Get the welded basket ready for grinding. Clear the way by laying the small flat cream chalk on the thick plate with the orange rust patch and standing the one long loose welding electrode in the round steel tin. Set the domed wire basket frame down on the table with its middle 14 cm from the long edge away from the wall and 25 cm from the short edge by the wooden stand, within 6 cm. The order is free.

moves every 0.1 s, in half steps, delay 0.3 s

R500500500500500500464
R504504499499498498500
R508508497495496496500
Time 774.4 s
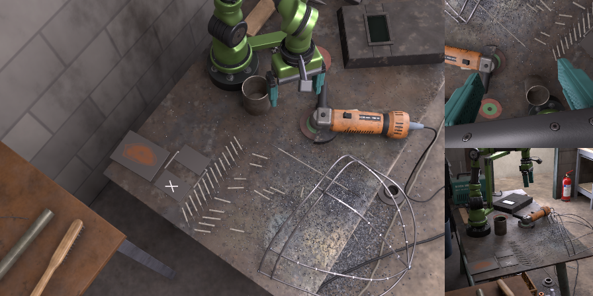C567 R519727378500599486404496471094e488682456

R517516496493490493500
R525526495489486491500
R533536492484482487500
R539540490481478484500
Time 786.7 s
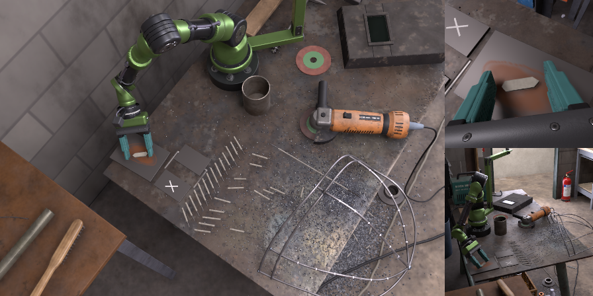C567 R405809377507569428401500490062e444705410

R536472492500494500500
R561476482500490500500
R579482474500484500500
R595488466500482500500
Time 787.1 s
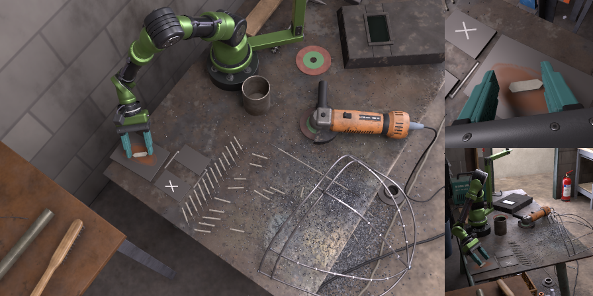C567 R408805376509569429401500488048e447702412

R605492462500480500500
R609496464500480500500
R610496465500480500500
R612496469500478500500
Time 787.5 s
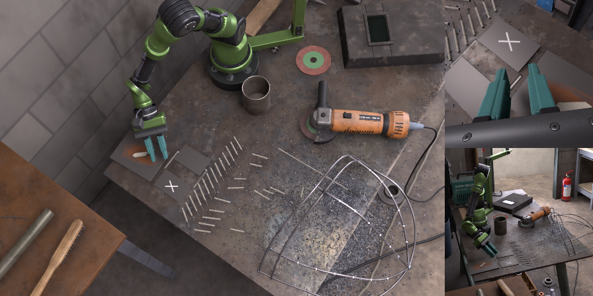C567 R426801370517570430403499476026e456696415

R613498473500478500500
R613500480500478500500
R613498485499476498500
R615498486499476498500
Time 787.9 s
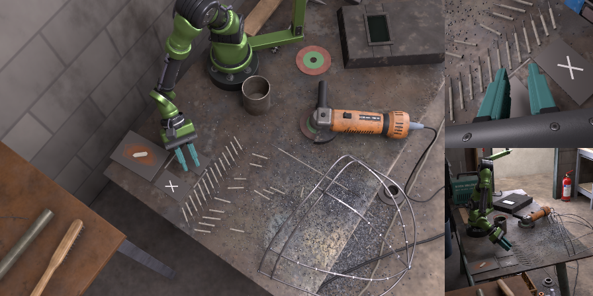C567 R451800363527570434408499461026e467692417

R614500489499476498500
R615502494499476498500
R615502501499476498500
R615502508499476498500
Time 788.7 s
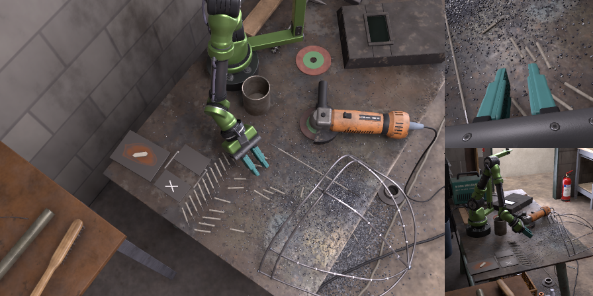C567 R501801360550569447427499431026e482690419

R589504516501482497500
R564502512501486497500
R542502508499492498500
R522502504
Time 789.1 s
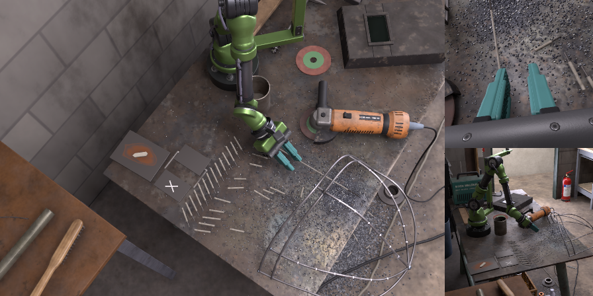C567 R522802364557567453437500422026e490691419

R508500502500498500500
hold
hold
R502506499500500500492
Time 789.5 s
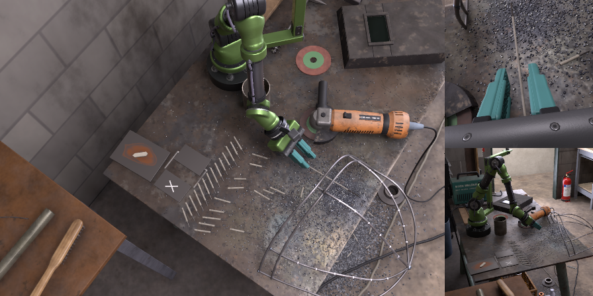C567 R533803366561567458443500418026e494692419

R507514495
R513524494
R516528491
R514526493
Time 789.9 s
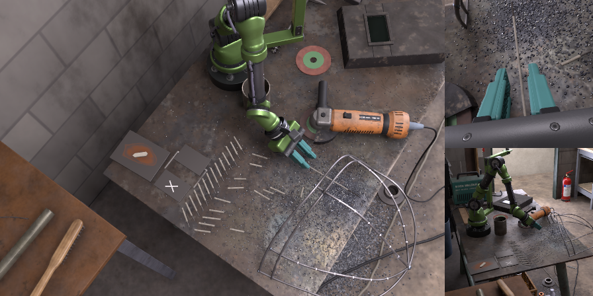C567 R533804365561567458444500417024e494692418

R511522495
R507514495
R502508496
hold
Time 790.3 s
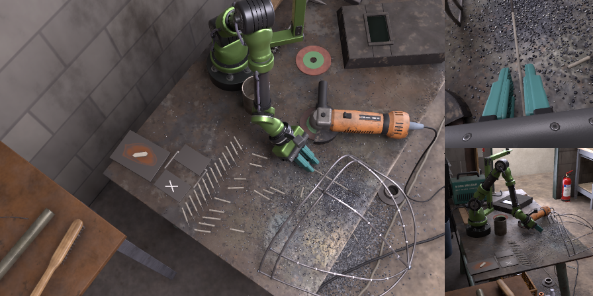C567 R536809364561567458444500417018e498696413

hold
R500502500500502500482
hold
hold
hold
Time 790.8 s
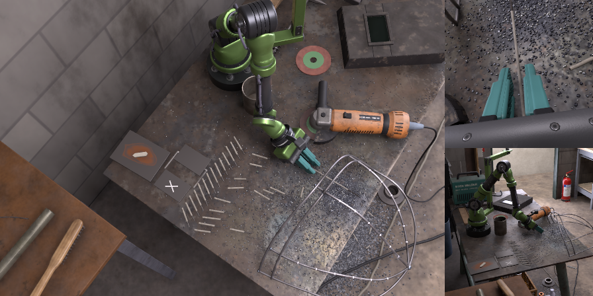C567 R537811363561567458444500417018e500698411

hold
hold
R498500501
R498496501
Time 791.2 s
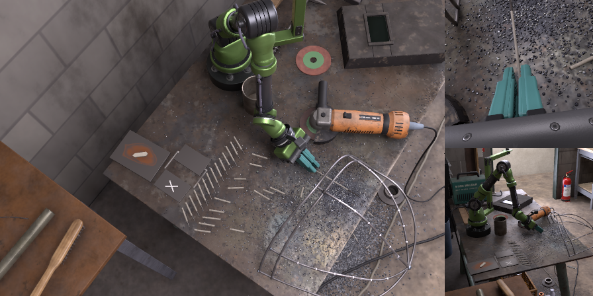C567 R537811363561567457443500418004e500698411

R497490502
R495482503
R493476505
R493480505
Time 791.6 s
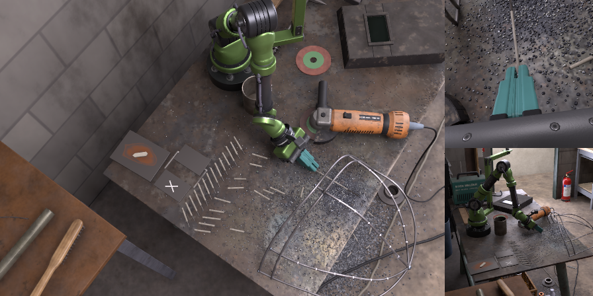C567 R537810364561567458443500418003e500698412

R495486503
R498492501
hold
hold
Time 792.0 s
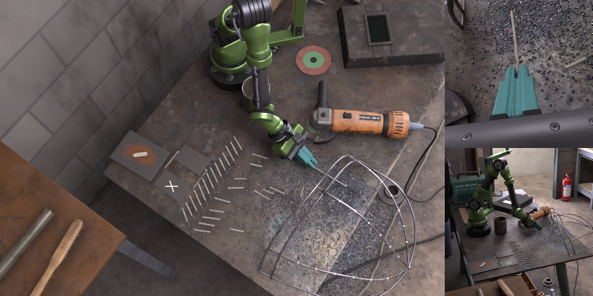C567 R535806365561567457443500418003e497695415

hold
R495496503499496503500
R490492507501492504500
R481484511501486509500
R473476517501480512500
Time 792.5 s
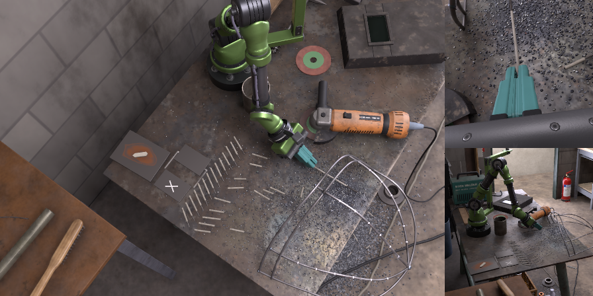C567 R535805365561567458443500418003e496694416

R464470522502474513500
R460468523501470516500
R458466524503470518500
R457466525503470518500
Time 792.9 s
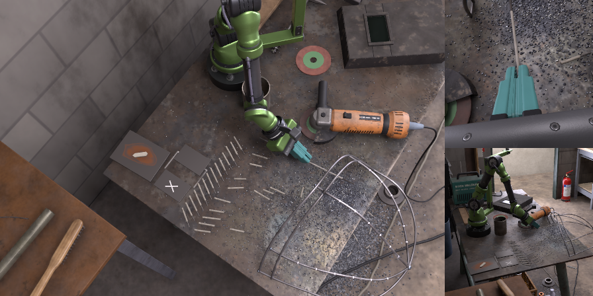C567 R530801368561571466454497411003e492691420

R457466525501470519500
R455462526502470520500
R454454529505472521500
R454446529506476523500
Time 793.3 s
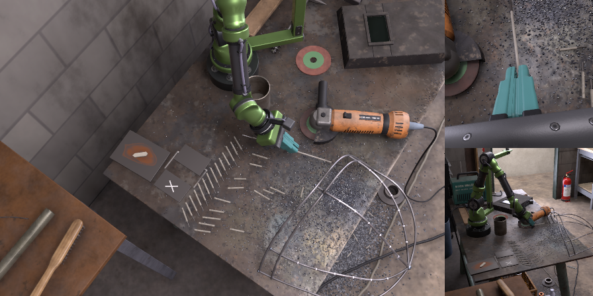C567 R521793373557579480476493403003e485686430

R454434532507478527500
R453424535506480530500
R451418534507484531500
R452416536508486533500
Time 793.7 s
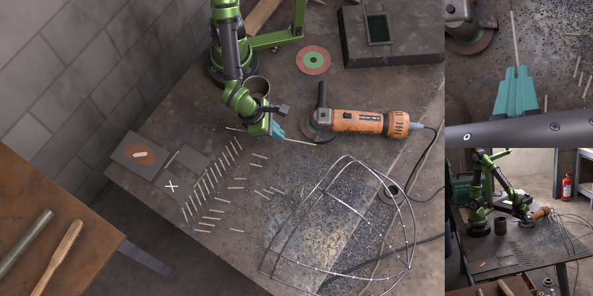C567 R511782379546588492495494400003e480682442

R451420539508486533500
R454428542510486532500
R455438548510488532500
R454450554508492533500
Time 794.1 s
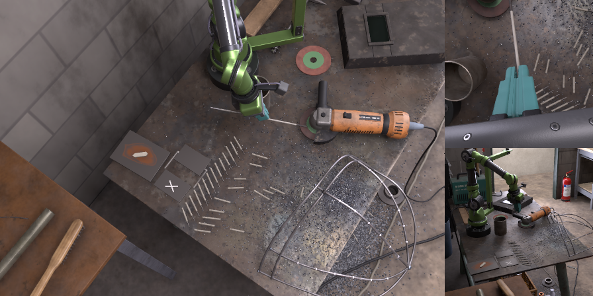C567 R500764387524597500508499400003e475682457

R454462561508494533500
R460470565511496534500
R463476559509496530500
R469480550508498526500
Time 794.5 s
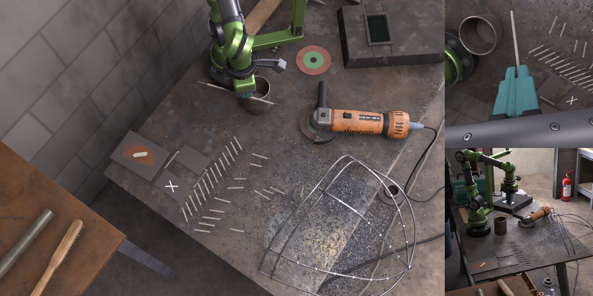C567 R489752397500600507513507401003e472683467

R477486538508498519500
R485492525505498511500
R495496513502498506500
hold
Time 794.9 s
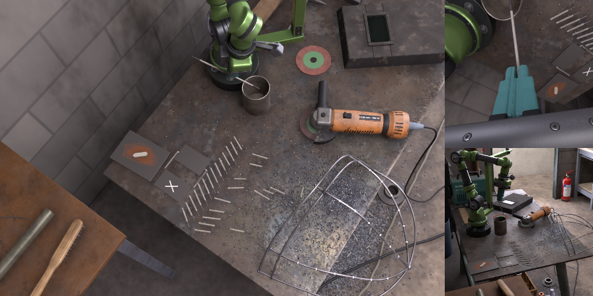C567 R482746409479597512512515402003e469685475

hold
hold
R503514501
R506528501
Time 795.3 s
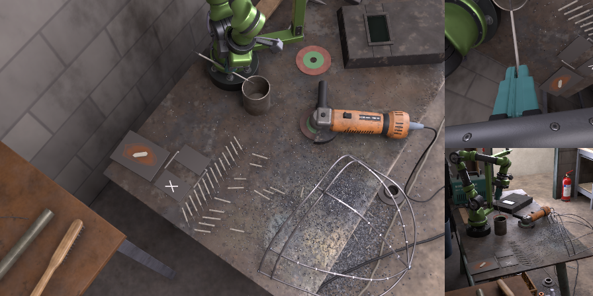C567 R480746411475596513513517402003e469685477

R511548505
R515564507
R516574509
R517578507
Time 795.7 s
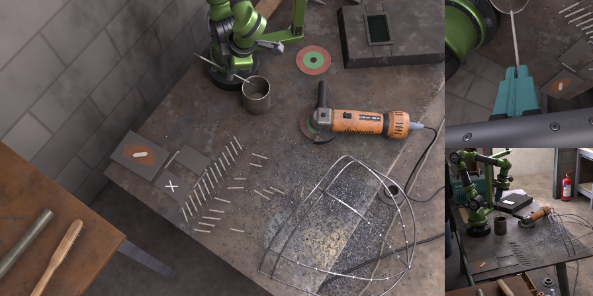C567 R481750412475596513512517402003e469685477

R517576507
R515570507
R513556505
R509540503
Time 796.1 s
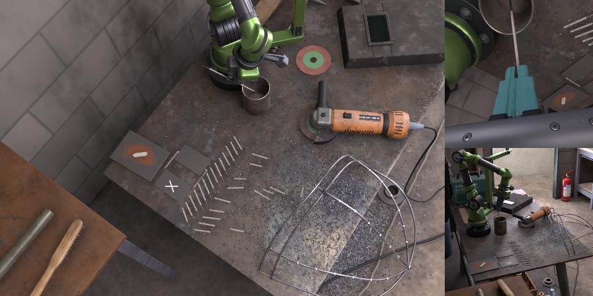C567 R485766413474596514513517402003e470684473

R507524503
R504512502500500500537
R500506500
R500502500
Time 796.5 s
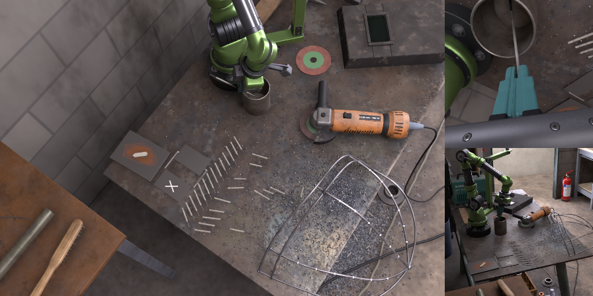C567 R487778414475596513513517402003e473683467

hold
hold
hold
hold
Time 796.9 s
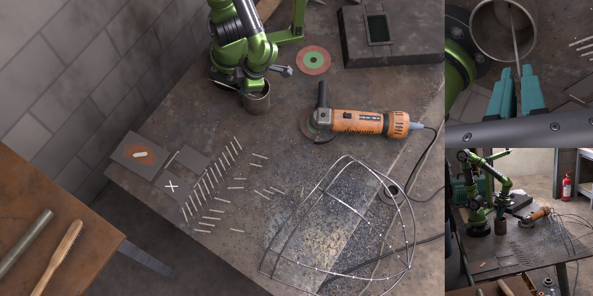C567 R487779415475596513513517402020e473683466

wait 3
R502490499
R507480495
R514470485499502496500
R521464474498506494496
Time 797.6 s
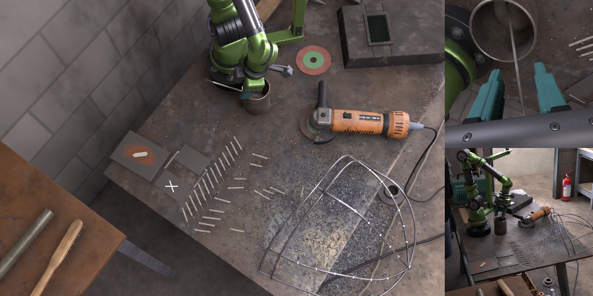C567 R487779415475596513513517402040e473683466

R531466457495510489500
R539474441493514483500
R547484424491516480500
R551492416488520476500
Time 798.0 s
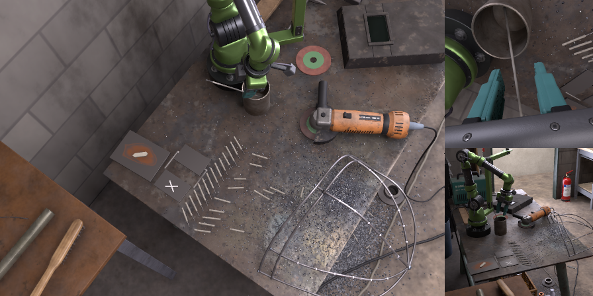C567 R490773411477597513511516402040e473683467

R553496412487522475500
R554496409488522472500
R557494410488520472500
R558494411486520473500
